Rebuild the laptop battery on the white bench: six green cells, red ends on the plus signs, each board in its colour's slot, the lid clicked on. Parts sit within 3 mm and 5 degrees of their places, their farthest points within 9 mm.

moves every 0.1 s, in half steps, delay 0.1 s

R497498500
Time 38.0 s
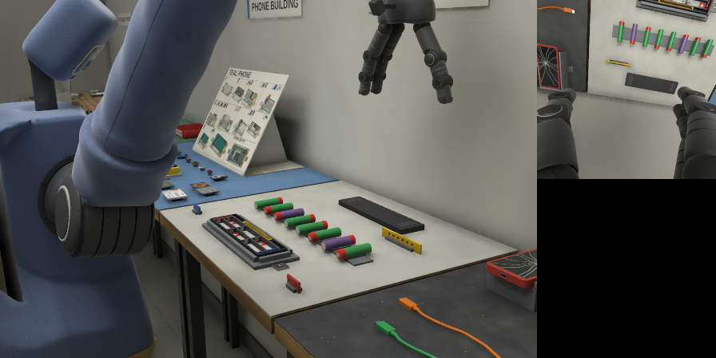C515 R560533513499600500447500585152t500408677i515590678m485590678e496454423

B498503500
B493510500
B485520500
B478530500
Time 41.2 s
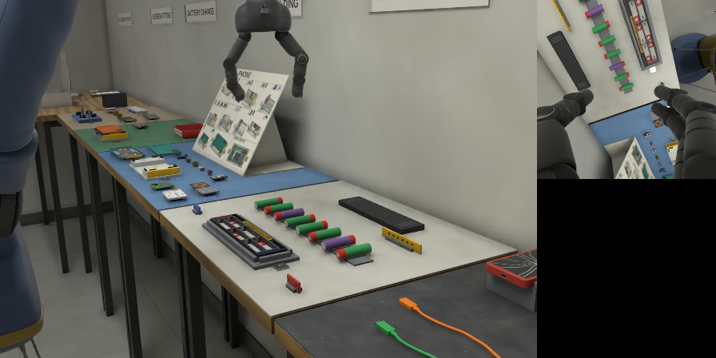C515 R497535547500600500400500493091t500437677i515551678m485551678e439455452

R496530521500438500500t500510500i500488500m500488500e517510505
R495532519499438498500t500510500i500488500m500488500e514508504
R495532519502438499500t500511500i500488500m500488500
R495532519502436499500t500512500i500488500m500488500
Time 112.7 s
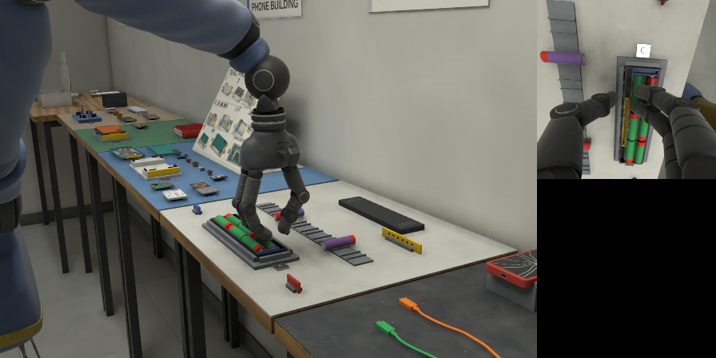C515 R498591499500600499411499455020t500477676i515520677m485519677e438479410

Rm500504501
Ri500503502m500504502
R497502500
R497490500m500504502
R497480500m500504502
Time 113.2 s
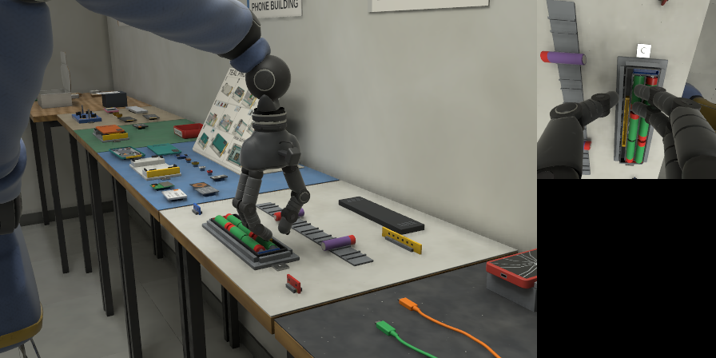C515 R499591499499600499411499455021t500477676i515521677m485520677e438479411

R496470501m500502500
R496472501i500499499m500499499
hold
hold
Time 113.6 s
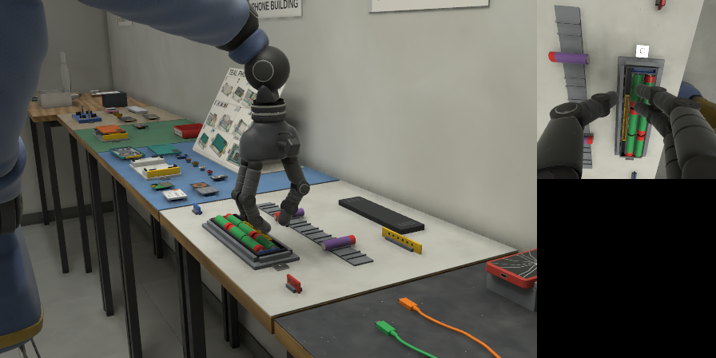C515 R499587499500600500411500455024t500477676i515523679m485523678e436477411

Rm500499500
hold
Rt500497501i500504501m500503501
Rt500480506i500520505m500519505
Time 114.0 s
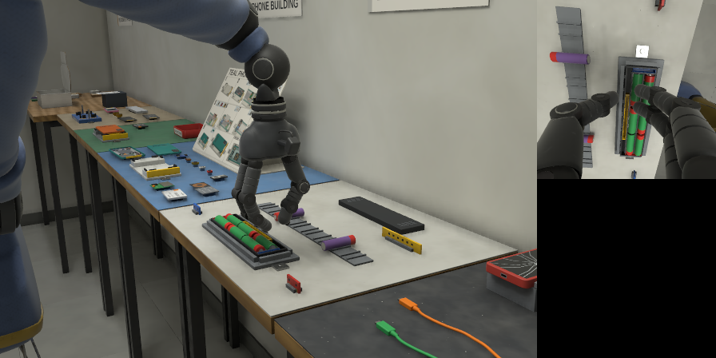C515 R499587499500600500411500455022t500477676i515521678m485522678e436477411

Rt500455507i500541506m500541506
Rt500444501i500559500m500559500
Rt500451494i500546496m500546496
Rt500472493i500531493m500531493
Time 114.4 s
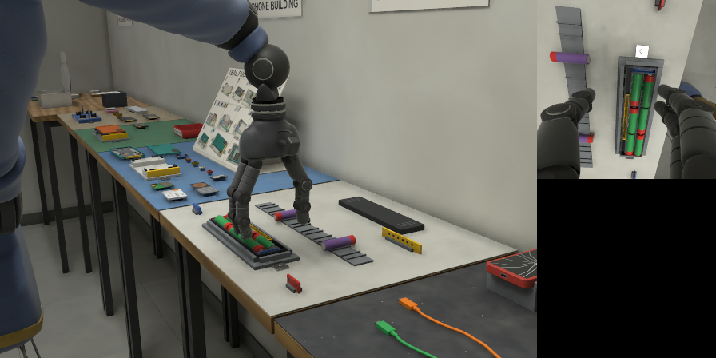C515 R499587499500600500411500455119t500428683i515570684m485569684e436477411

Rt500486496i500514496m500514496
Rt500495498
hold
R497496500t500508500i500491500m500491500
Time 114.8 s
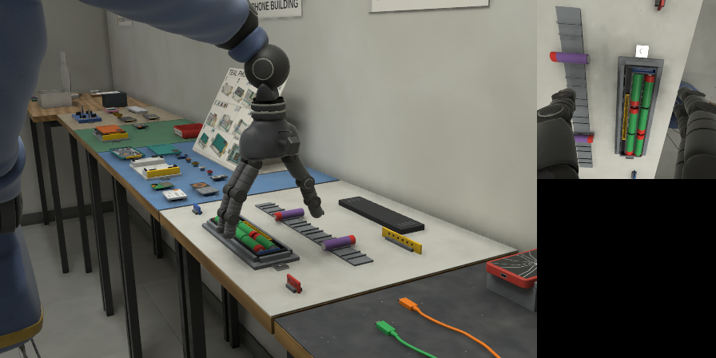C515 R499587499500600500411500455152t500408677i515591678m485591678e436477411

R498496494t500512500i500488500m500488500
R500496484t500511500i500489500m500489500
R503498475498498501500t500509499i500490499m500490499
R503498469t500507499i500489499m500490499
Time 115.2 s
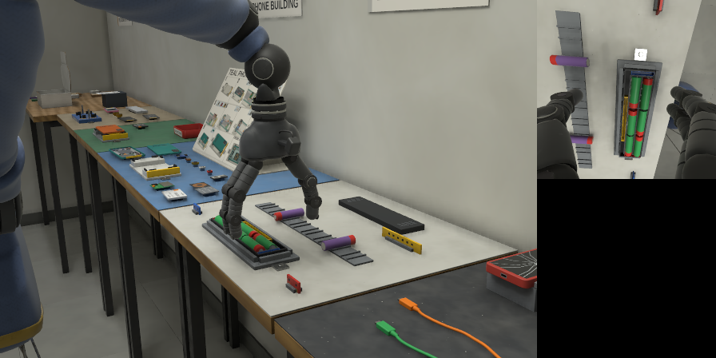C515 R499586497500600500411500455136t500420677i515578679m485578679e435478410

R505498465498500501500t500506500i500489500m500489500e486504486
R504496461t500506500i500488500m500488500e472486497
R504496461498500501500t500507500i500488500m500488500e470480501
R504496463498500501500t500508500i500488500m500488500e479490496
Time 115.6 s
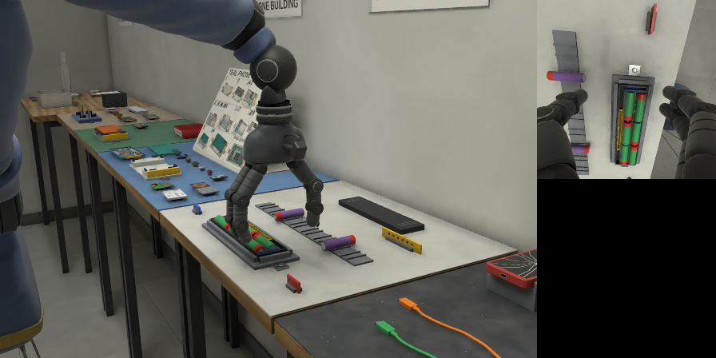C515 R500587489498600499411498455114t500428677i515564678m485564678e431477408

R507498461498500501500t500508500i500488500m500488500e488502489
R506498459498500501500t500508500i500488500m500488500e492508486
R504496461498500501500t500509500i500488495m500488495
R503496462498500501500t500510500i500488490m500488490
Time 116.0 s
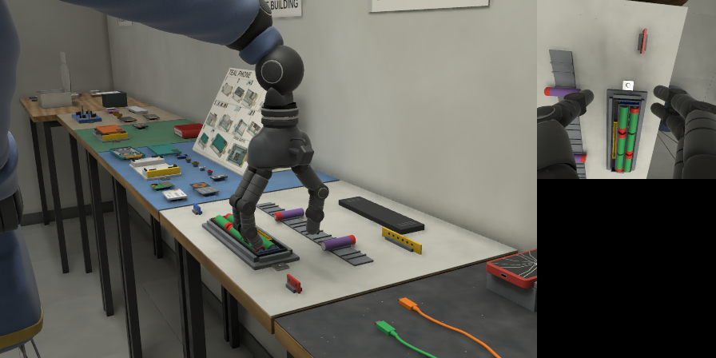C515 R502587480497600499411497455089t500438677i515549678m485550678e427476406

R505496462t500510500i500487483m500487483
R506496459497500503500t500509500i500489487m500489487
R504496461t500511493i500490492m500490492
R505498462t500512488i500490497m500490497
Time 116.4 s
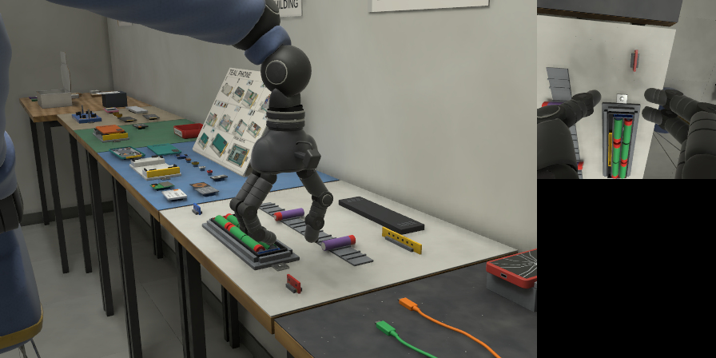C515 R503586472495600498411495455061t500449677i515533661m485533662e424477403

R505498462t500512484i500488499m500489499
R504498461498500501500t500512488i500489500m500489500
R504496463497500503500t500510493i500495500m500495500
R505506468t500508498i500496500m500495500e498494504
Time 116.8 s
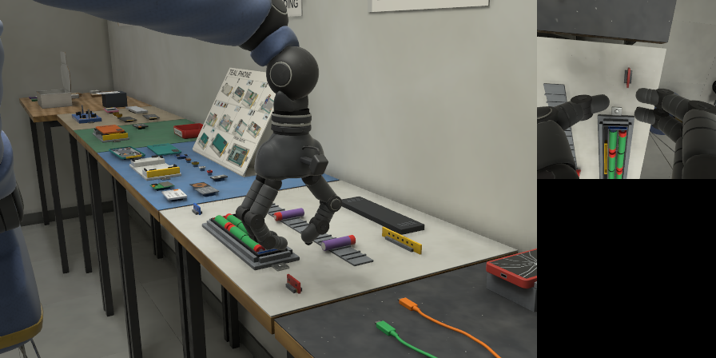C515 R505587464494600498411494455033t500466660i515521660m485521660e422477401

R503522475t500506500e494486512
R501532482t500504500m500498500e499490511
R498532491t500507500e508504501
R497522497
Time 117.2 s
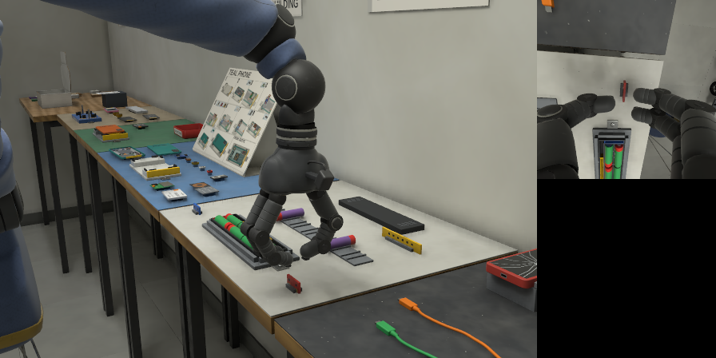C515 R506592459493600497411492455023t500473659i515518660m485518660e421475403

Rt500506500
Rt500501499i500499500m500499500
R497496503t500502498i500497499m500497499
Rt500501500i500499500m500499500
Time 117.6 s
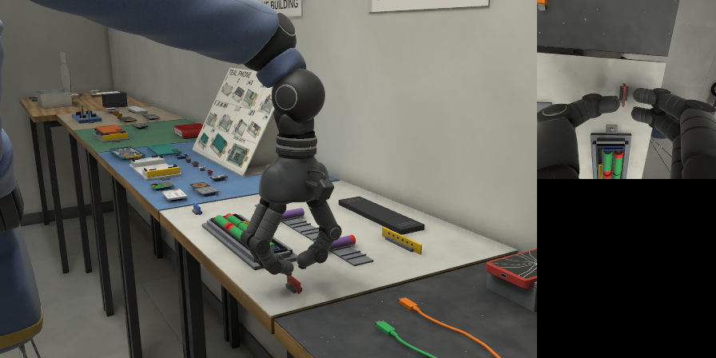C515 R506594458494600497411493455017t500479659i515518660m485518660e421476403

Ri500501500m500501500
R498498501t500501501
R498502501500502500500
R497510503
R497518503
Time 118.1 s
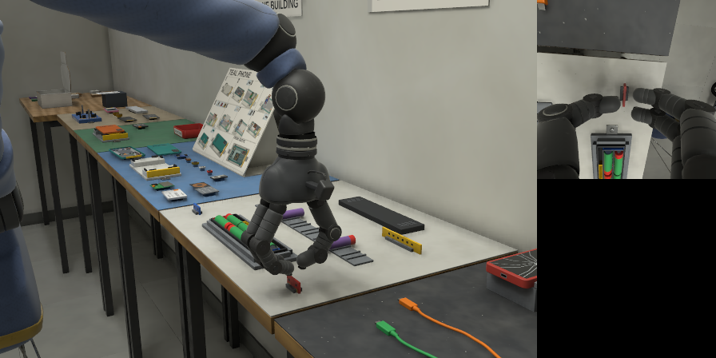C515 R506595459493600497411493455016t500480659i515518660m485518660e422476403

R497522503
R497520503
R498514501
R497506500
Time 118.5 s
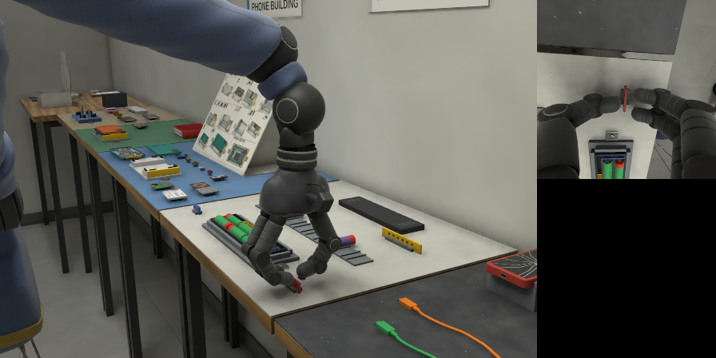C515 R506599459493600497411493455016t500480659i515518660m485518660e424479401

R497500500
hold
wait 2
Rt500505500i500496500m500496500
Ri500495500m500495500
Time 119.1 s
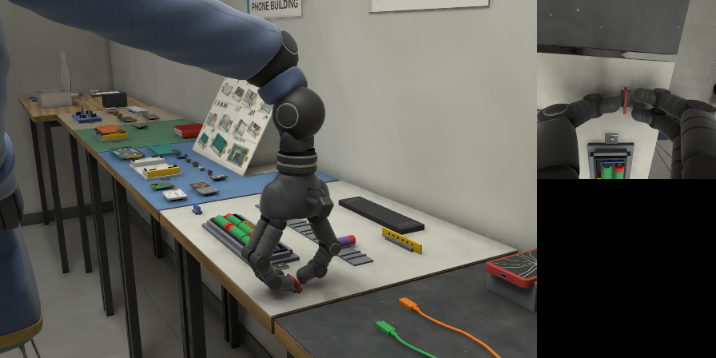C515 R506601459493600497411493455016t500480659i515518660m485518660e424479401

Rt500505500i500495500m500495500
Rt500504500i500495500m500495500
Rt500503500i500495500m500495500
Rt500504500i500495500m500495500
